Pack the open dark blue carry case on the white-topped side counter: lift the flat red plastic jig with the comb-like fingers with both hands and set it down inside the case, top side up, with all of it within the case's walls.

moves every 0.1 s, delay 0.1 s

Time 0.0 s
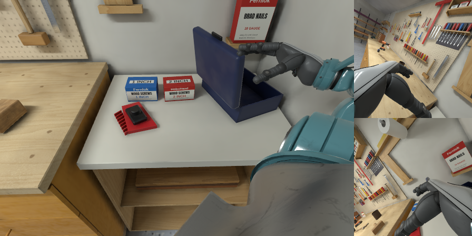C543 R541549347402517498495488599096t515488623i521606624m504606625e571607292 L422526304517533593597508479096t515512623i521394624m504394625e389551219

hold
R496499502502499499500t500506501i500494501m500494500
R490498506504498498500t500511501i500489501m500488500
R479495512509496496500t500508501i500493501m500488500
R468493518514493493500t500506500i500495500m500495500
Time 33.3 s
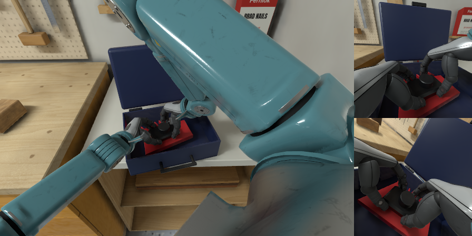C543 R492620360482598493451497587053t515513624i521581625m504581625e486514321 L480620353561572534539510408053t515487624i522418626m504420625e431573250

R499513500e495515502 L500512500e506505501
R500508500e497510501 L500507500500500500500e505504500
L500503500e503502500
Le501500500
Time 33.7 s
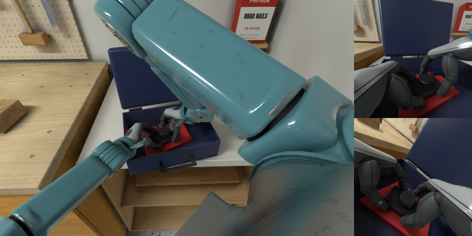C543 R492624360482598493451497587053t515513624i521581625m504581625e485518322 L480624353561572533539509408053t516487624i522418626m504420625e433575250

R500501499
hold
Rt502535492i499477496m501487497 Lt502465492i498524496m501512498
Rt500512499i500492500m500495500 Lt500488499i499508500m500504500
R500501500t500499500i500501500m500501500 Lt500501500i500499500m500499500
Rt500499500i500501500 L500501501500500500500t500501500i501499500
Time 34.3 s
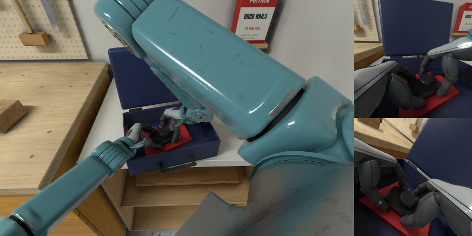C543 R491624360482598493451498587056t515511625i521582625m504582626e485518322 L480624353561572533539509408056t516489625i521417626m504419626e433575250

Rt500499500i500502500m500502500 Lt500501500i501498500m500498500
R500501500t500499500i500502500m500502500 Lt500501500i501498500m500498500
Rt500495499i500505500m500505500 L500500500t500505500i500494500m500494500
Rt500491500i500510500m500510500 Lt500510499i500491500m500491500
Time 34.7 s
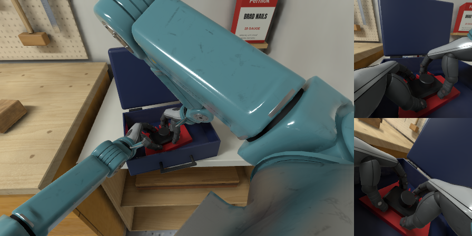C543 R491624360482598493451498587061t515509624i521585625m504585626e485518322 L480624354561572533539509408062t516492625i522414626m504416626e433575250

Rt500493500i500507500m500507500 Lt499506500i499494500m500494500
Rt500498500i500502500m500502500 Lt499502500i499499500m500498500
R500499500i500497500m500498500 L500499500t500498500i499503500
R500492500 L500494500t500498500
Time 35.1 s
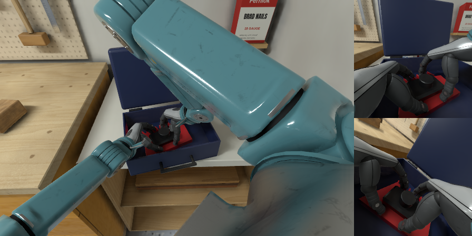C543 R491624360482598493451498587073t515503624i521591625m504591626e485518322 L480624353561572533539509408073t515497624i521409626m504410626e433575250

R500483500t500501500e508480498 L500487499
R500471499500499499500e515465495 L499474497
R499463496499496498500e519455490 L497462493
R495463487497487495500e519455484 L490457480
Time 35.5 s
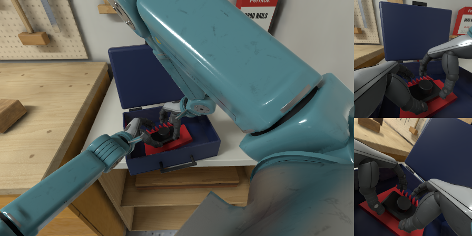C543 R491612359484598492449498586071t515504624i521589625m504590626e490505319 L479613352561572533539509408071t515496624i521411626m504410626e427571249

R493469478496478492500t500503500i500497500m500497500e514462480 L483460465
R492480473495473491500t500509500i500492500m500492500e506476481 L477469454
R493491472495471491500t500513500i500488500m500488500e499488485 L475478449
R495498473494471493500t500512500i500488500m500488500e495497490 L474486446
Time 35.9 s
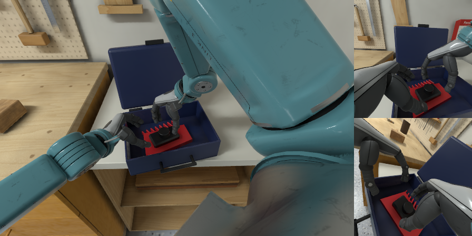C543 R489603348501599483422511561056t515511624i521582625m504582626e493493312 L470599334561572534540510409071t515496624i521411626m504410626e408569236

R495499474493471494500t500505500i500497500m500498499e492502492 L474490445
R497501474493470495500t501518497i500489498m500494498e491505495 L474493445
R498503475493470497500t500501500i500498500m500497500e490508497 L475495446
R500504478493470498500t501507499i500493499m500495500e490510499 L477497450
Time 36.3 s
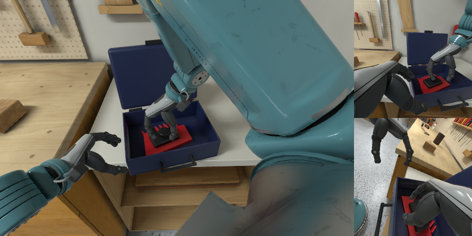C543 R488604337517596478404522520033t516525623i521571625m504575625e489495309 L459595311561572534540510409071t515496624i521411626m504410626e393569216

R501504480493470498500t500494501i500503501m500500501e490511499 L479498455
R502504483492471499500e490512500 L481498460
R503504485492471499500e489514500 L483499464
R504504488493470499500e490514501 L486500471
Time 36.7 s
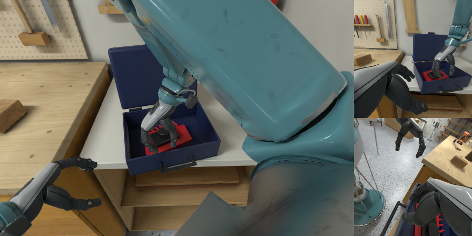C543 R490605329529593478406523475039t515520624i521574626m504574625e485500308 L451593293561572534540510409071t515496624i521411626m504410626e386566197

R505504490493470500500e490515501 L490500478
R506504492492471500500e490516501 L494500486
R507503495492471500500e491515500 L496500492
R507503498493471500500e492515500
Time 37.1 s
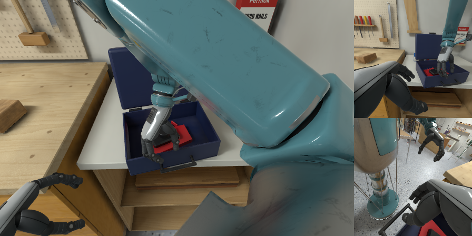C543 R493607326538591483427518434040t515520624i521574626m504574625e481507309 L447594286561572534539509408071t515496624i521411626m504410626e384564188

R508502501493471500500e492514499
R508501503493470499500 L500500500
R509500505493470499500
R509500508493471499500
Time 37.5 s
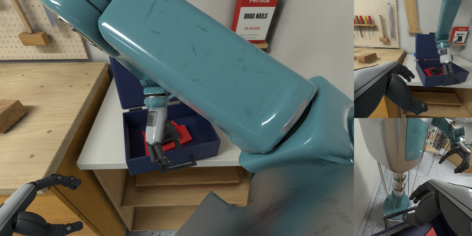C543 R496607327545589492463510408040t515520624i521574626m504574625e477512308 L447593286561572533539509408071t515496624i521411626m504410626e384564188

R509499510494471498500
R508498512495471498500
R508498513495473497500
R507497512496477497500
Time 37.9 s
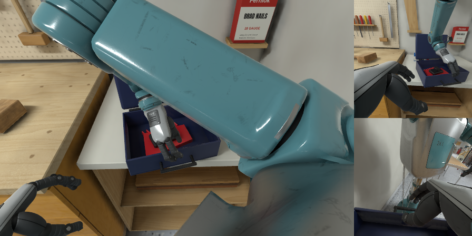C543 R500606333548587504505502400040t515520624i521574626m504574625e474517306 L447594286561572533539509408071t515496624i521411626m504410626e384564188

R506497511497482498500
R504498508498487498500
R502499505499492499500
R501499503500496499500
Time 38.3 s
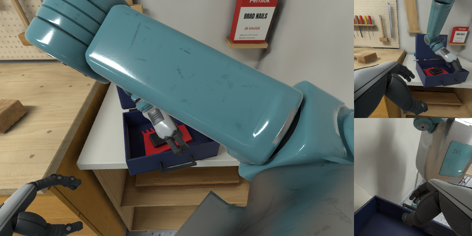C543 R502605337549586511526498403040t515520624i521574626m504574625e473518304 L447594286561572533539509408071t515496624i521411626m504410626e384564188

hold
R500500500500500500500
hold
R500501499t500503500i500497500m500497500
R500504499t500508500i500491500m500491500
R500509499t500504500i500497500m500498500
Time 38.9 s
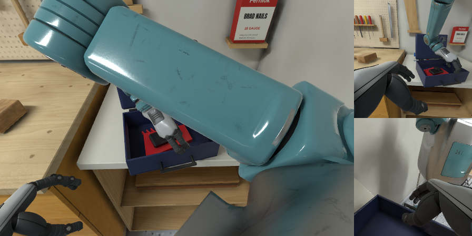C543 R502605337549586512527498404037t516521624i521572626m504573626e473519304 L447594286561572533539509408071t515496624i521411626m504410626e384564188

R500516499t501517496i499489497m500494498
R501521499501501501500t500502500i500496500m500496500
R501521500t499501501i500496500
R500518500500500500500t499498502m500497501
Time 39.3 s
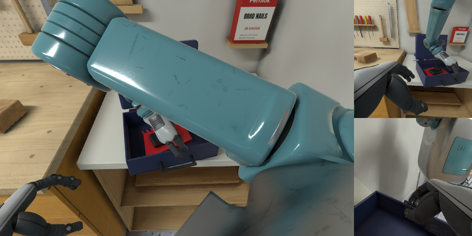C543 R502612336549586512526499403019t516531623i521563625m504566625e472524306 L447594286561572533539509408071t515496624i521411626m504410626e384564188

R500513500t501514496i500491497m500495498
R500508500t500501500i500500501m500499500
Ri500501501
R499501501i500503501m500501501
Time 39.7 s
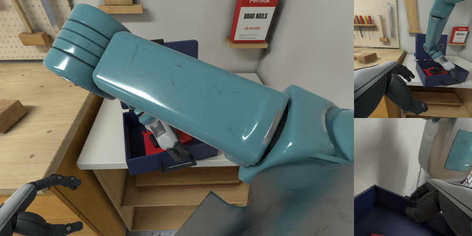C543 R502617336549586512526498404012t516535623i521562625m504563625e472527307 L447594286561572533539509408071t515496624i521411626m504410626e384564188

Rt500497501i500501500
R500500500t500504500i500494500m500495500
Rt500505500i500494500
Rt500505500i500498500m500499500
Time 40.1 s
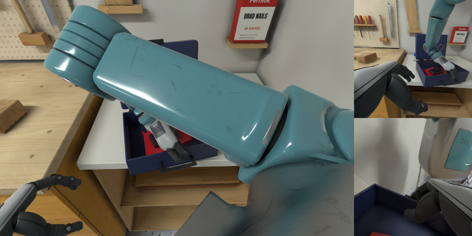C543 R502617336549586512526498404015t515532624i521562626m504562626e472527307 L447594286561572533539509408071t515496624i521411626m504410626e384564188

Rt500504500
Rt500504500i500501499
Rt500504500
Rt500504500
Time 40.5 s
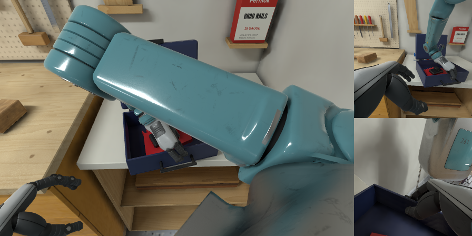C543 R502617336549586512526498404010t515537624i521562626m504562626e472527307 L447594286561572533539509408071t515496624i521411626m504410626e384564188

Rt500504500
Rm500499500
Rt501508496i499493498m500496498
Rt502521489i499484494m500491496
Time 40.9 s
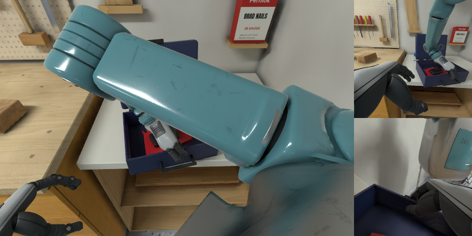C543 R502617336549586512526498404004t516542624i521561625m504561626e472527307 L447594286561572533539509408071t515496624i521411626m504410626e384564188

Rt505533480i499476489m501486494
R502500501t505535479i499475488m501486494
R506499501500498500500t505534479
R512500502500496500500
